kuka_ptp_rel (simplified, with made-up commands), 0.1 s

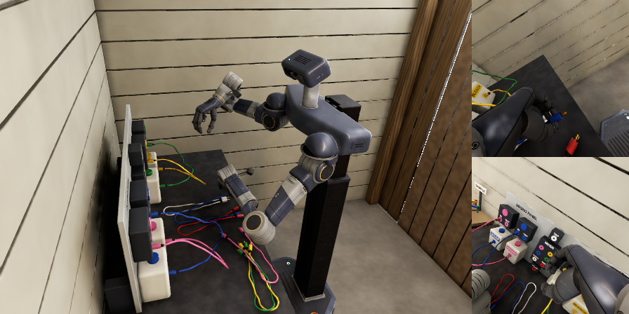R joints 55 93 -42 119 83 -91 51, 425 -141 406, 17 22 -96, 95 22 22, 23, tips 15 27 124, 23 66 125, 7 66 125, -10 40 66, -21 40 59. L joints 16 56 -89 97 75 -57 -13, 305 -122 69, -18 -5 -98, 0 100 -5, 9, tips 15 -35 124, 24 -60 125, 6 -59 125, -10 -42 56, -22 -42 51. Torso joints 599. Base. Camera 621 1103 1014, -22 -83 -51, -97 25 2

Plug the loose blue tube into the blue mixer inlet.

L: PTP_REL {A1 0.55, A2 0.58, A3 0.53, A4 0.46, A5 0.27, A6 -0.71, A7 0.36}
L: GRIP(0.0)
